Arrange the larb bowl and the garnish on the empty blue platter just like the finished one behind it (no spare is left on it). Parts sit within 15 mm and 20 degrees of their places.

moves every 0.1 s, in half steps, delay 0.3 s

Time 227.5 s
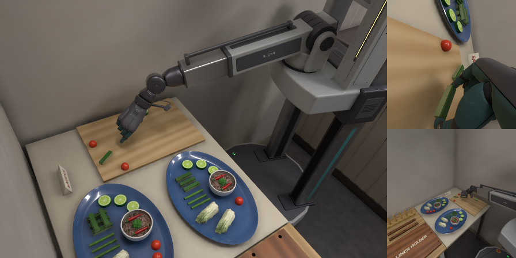C544 R456707447460590515471503404030t515512622i516583623m507533573r492529567l483531559e502652475

R585502445501458498500
R584502447499460497500
R586502446499462497500
R586502446498462499500
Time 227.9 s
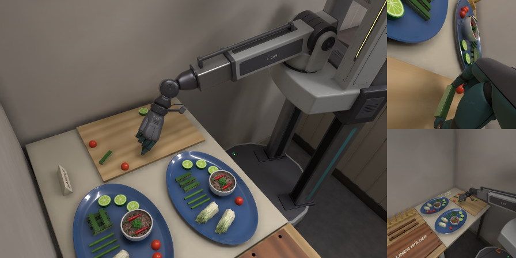C544 R477707433457590501504503400030t515512622i516583623m507533573r492529566l483531559e516652469

R585500445499462497500
R584500447499464497500
R585502445499468497500
R582506446499472497500
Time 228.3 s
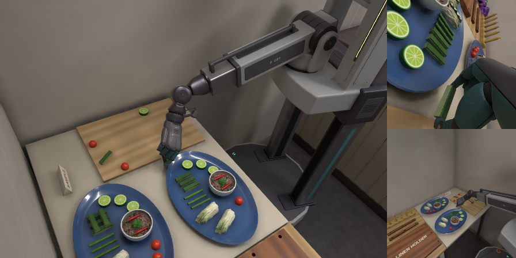C544 R496707421459590489531503405030t515512622i516583623m507533572r492529566l483531559e526652462

R568514453501478498500
R550520465500484500500
R527514483498492499500
hold
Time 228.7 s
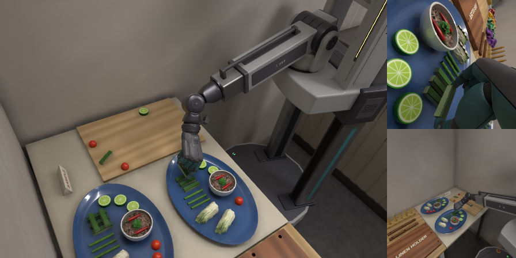C544 R513708409462591481550503414030t515512622i516583623m507533572r492529566l483531559e535652454

hold
R497500501
Rt500505500i500493501
R497504501t500502500i500498500
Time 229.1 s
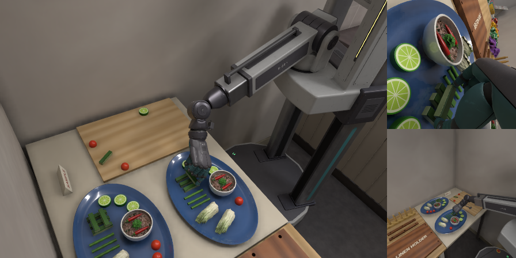C544 R517710407463591479553503415030t515512622i516583623m507533572r492529566l483531559e537654452

R496508500t500499500i500500499r500500499l500500499
R496506500i500501500r500500499l500500499
R497504501t500499500r500500501l500500501
Rt500499500i500501500r500500501l500500501
Rt500497500i500503500
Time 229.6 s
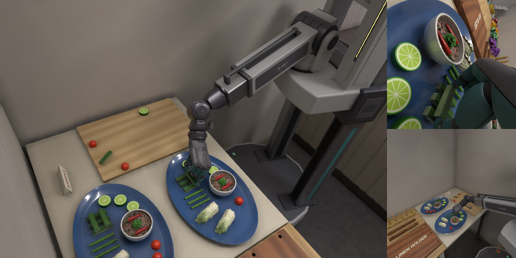C544 R517711406463591480553503415032t515511622i515584623m507533572r492529566l483531558e537655452

R498496504t500493500i500508499m500501505r500500503l500500503
R497490503t500493500i500506499m500502508r499501505l500500505
R485470504501502498500t500496500m500502510r499501505l500500504
R466456507502508496500t499500500i500499500m500502508r499502505l500500506
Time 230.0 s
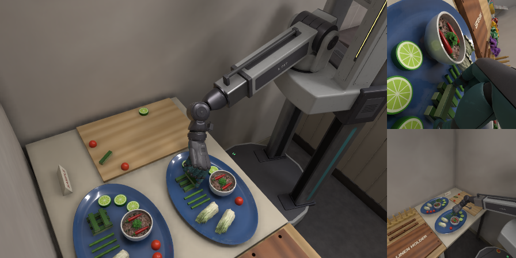C544 R517712407463591479553503415036t515509622i515586623m507533572r493529567l482531559e537655452

R435466514503518493500t500501500i500499500m500501506r500501503
R409484520505528489500m500501504r500501503l500500504
R395494522506534485500r500500502l500501502
R395498522506538485500r500500502l500501502
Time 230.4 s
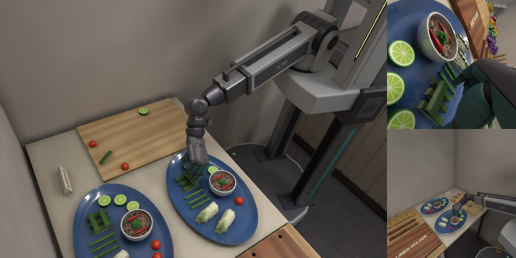C544 R512705408464591482550502413044t515504622i515591622m507535584r492531574l482531565e531649452

R395500522504542485500r500500502l500501502
R393498521503544482500l500501502
R392498523503544482500l500501502
R394500524502544481500
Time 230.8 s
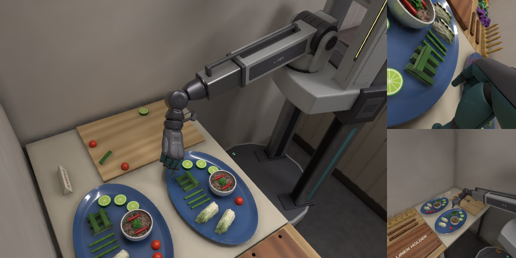C544 R490704413471596495526502403044t515504622i515590622m507536587r492531577l482531568e513648453

R394500524499544482500
R394498524498542484500
R394500524497540486500
R396502525497536486500
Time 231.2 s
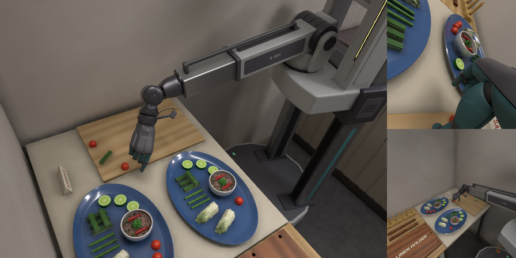C544 R471704417484599503497502400044t515504622i515590622m507536587r492531578l482532570e498648454

R405508523496530489500
R422512519497522492500
R454510511499514497500
R485504504
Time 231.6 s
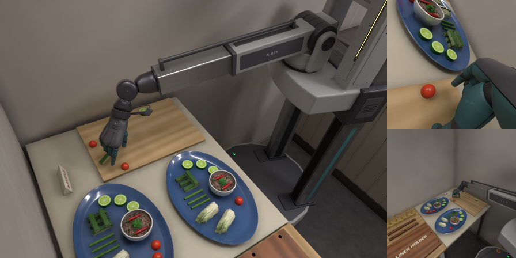C544 R446704423499600504466503406044t515504622i515590622m507536587r492531578l482532570e474649457

hold
hold
hold
hold
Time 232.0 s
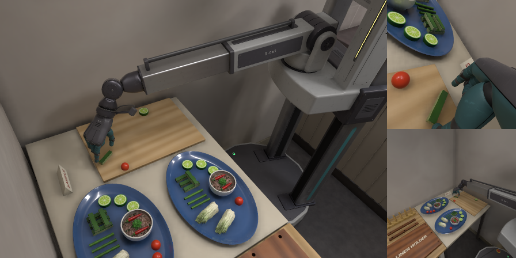C544 R438706425501600503458503409044t515504622i515590622m507536587r492531578l482532570e469650458

hold
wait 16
R499526502
R501548503498498499500
R501536503
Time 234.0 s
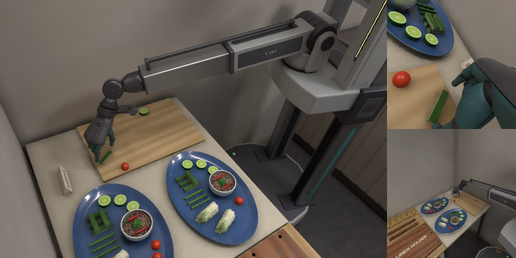C544 R438706425501600503458503409044t515504622i515590622m507536587r492531578l482532570e469650458

hold
R499500502
hold
hold
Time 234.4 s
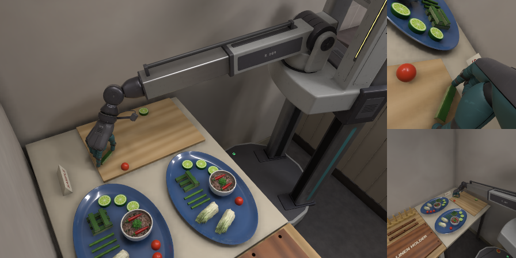C544 R438713425501600502459502409044t515504622i515590622m507536587r492531578l482532570e469656458

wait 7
Rt500503500i500489501
Rt500506500
Rt500509500
Rt500504500i500495500
Ri500491500m500499498r500499498l501500499
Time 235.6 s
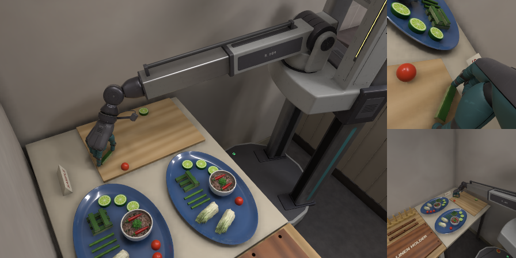C544 R438713425501600502459502409037t515507622i515582623m507536587r492531578l482532570e469656459

Rt500504500i500489500m500498496r500499496l502499496
Rt500508500i500488500m500498496
R502496501t500509499i501490500m500498496r500499496l501499496
R509472499500494500500m500498496r500499496l501499496
R524448495500488500500t500508499m500499496r500499496l501499496
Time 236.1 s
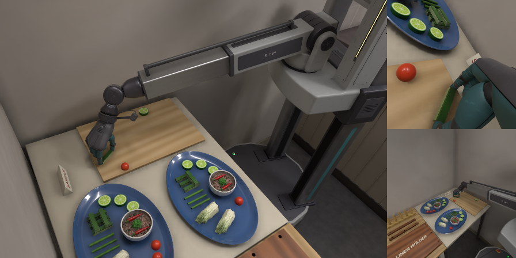C544 R438713425501600502459502409034t515507622i515579623m507535584r492531576l483532568e469656459

R553450483500478500500i501490499m500499496r500499496l501500497
R581466474500470500500t500506499m500499496r500499496l501500497
R598482470501464498500
R600492469501460498500m500500497r500500496l500501498
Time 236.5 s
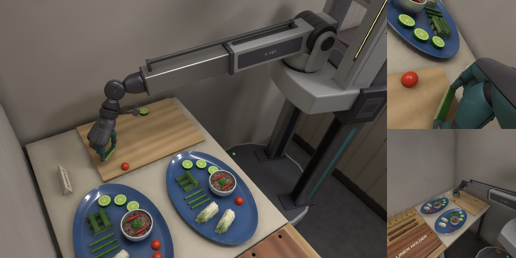C544 R442706424501600502465502406032t515509622i515579623m507533579r492529571l483530562e470651458

R600498469498458499500
R600500471498456499500
R600500469501456498500i501489500m500501498r500500497
R600500469501456498500
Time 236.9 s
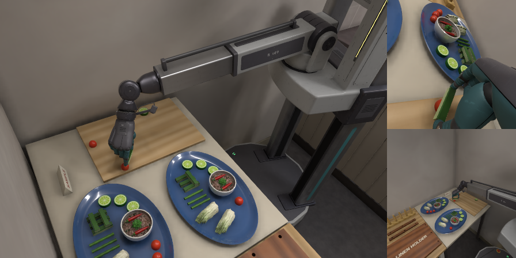C544 R463702417500600503492503400031t515510622i515579623m507532575r492529568l483531559e483646454

R600502469499456497500
R600502469499458497500
R600506469501462498500
R595516471501466498500
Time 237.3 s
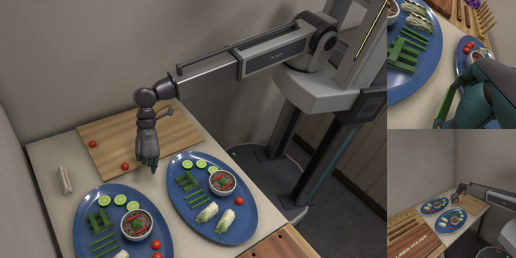C544 R487702410499600503528503404031t515510622i515579623m507533572r492529566l483531558e498646445

R573532477499472497500
R548542484499480497500
R520530493
hold
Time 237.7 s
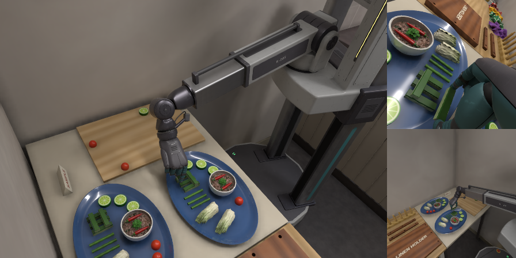C544 R505705404498600503549503413031t515510622i515579623m507533572r492529566l483531558e509647439

R499500502
hold
R498502499t500504500i500492500
R499506497t500501500i500497500r500500499
R502508496t500499500i500501500r500500501
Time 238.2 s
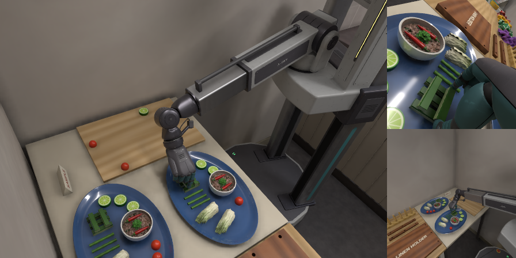C544 R510710402499600502554503416031t515510622i515579623m507533572r492529566l483531558e512652436

R501506498r499500500
R500504500i500501500r500500499
Rt500499500r500500499
Rt500497500i500502500
